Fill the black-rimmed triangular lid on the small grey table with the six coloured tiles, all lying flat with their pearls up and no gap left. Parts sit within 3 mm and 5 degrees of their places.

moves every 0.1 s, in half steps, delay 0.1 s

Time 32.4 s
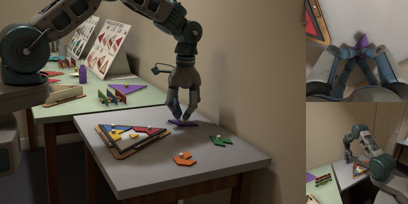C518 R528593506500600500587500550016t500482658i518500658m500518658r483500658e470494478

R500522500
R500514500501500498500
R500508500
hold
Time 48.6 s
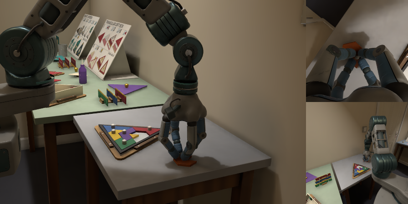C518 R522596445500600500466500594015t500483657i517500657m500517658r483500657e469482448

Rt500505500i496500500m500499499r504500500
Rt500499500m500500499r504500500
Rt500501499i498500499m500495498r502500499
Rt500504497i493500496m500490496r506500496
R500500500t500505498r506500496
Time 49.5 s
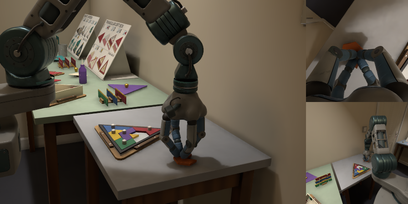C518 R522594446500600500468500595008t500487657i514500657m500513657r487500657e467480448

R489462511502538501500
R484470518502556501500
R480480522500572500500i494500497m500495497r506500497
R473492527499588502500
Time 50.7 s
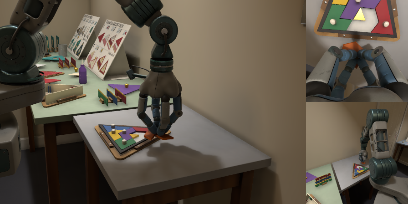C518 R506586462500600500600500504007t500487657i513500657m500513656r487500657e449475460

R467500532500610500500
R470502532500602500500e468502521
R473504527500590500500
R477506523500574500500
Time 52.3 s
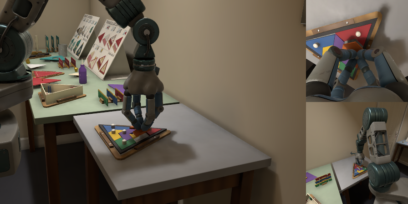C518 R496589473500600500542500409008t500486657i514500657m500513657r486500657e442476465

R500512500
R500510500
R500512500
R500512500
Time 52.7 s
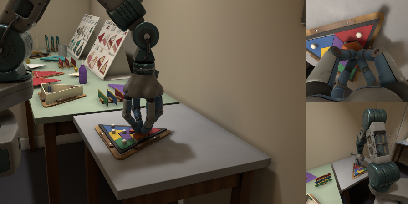C518 R496591473500600500544500410008t500486657i514500657m500513657r486500657e444477466

R500510500
R500508500
hold
hold
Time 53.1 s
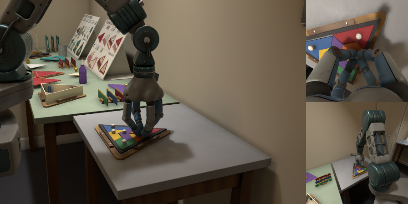C518 R496594473500600500544500410008t500486657i514500657m500513657r486500657e445478466

hold
Rt500502499i497499499r502499499
Rt500501500i499500500m500499500r501500500
Rt500499500i501500500m500501500r499500500
Rt500496500i503500500m500504500r496500500
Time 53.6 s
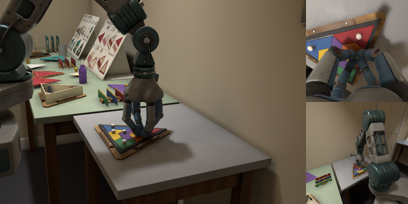C518 R496594473500600500544500410009t500486657i514500658m500514657r486500657e445478466

Rt500494500i506500500m500506500r494500500
Rt500492500i508500500m500508500r492500500
Ri506500500
Rt500497500
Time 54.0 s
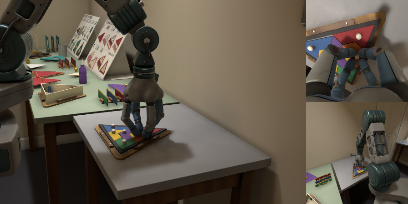C518 R496594473500600500544500410023t500479657i521500657m500520657r479500657e445478466

hold
R498492499
R498482499
R498466499
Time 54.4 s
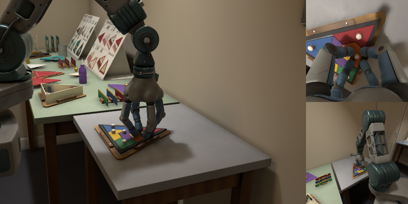C518 R496593473500600500544500410026t500477657i523500657m500523657r477500657e445477466

R497450498
R488430493
R474416485
R453412473
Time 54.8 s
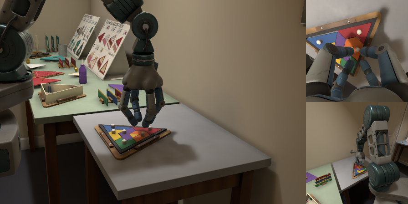C518 R494581471500600500544500410027t500477657i523500657m500523657r477500657e434472464

R437414463
R431426461
R439442465
R454462474
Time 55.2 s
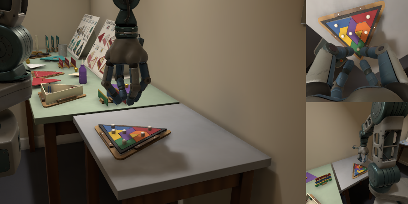C518 R482564465501600500544500410027t500477657i523500657m500523657r477500657e414467461

R472478483
R486490492
hold
hold
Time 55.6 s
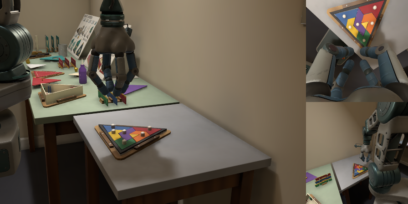C518 R476559462500600500543500410027t500477657i523500657m500523657r477500657e409467461

hold
hold
hold
hold
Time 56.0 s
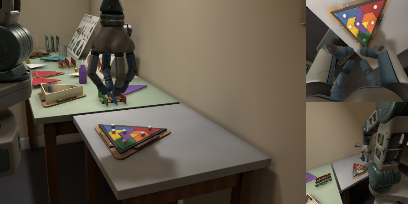C518 R476559462500600500544500410027t500477657i523500657m500523657r477500657e409467461

hold
hold
hold
hold
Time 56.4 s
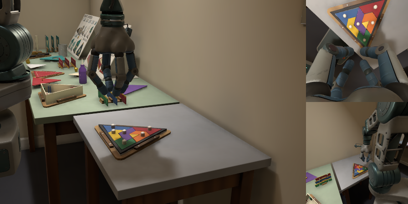C518 R476559462500600500543500410027t500477657i523500657m500523657r477500657e409467461

hold
hold
hold
hold
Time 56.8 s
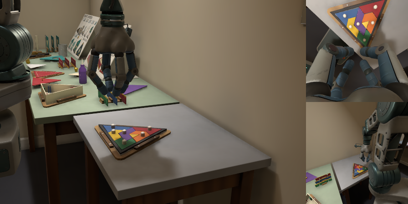C518 R476559462500600500543500410027t500477657i523500657m500523657r477500657e409467461

done
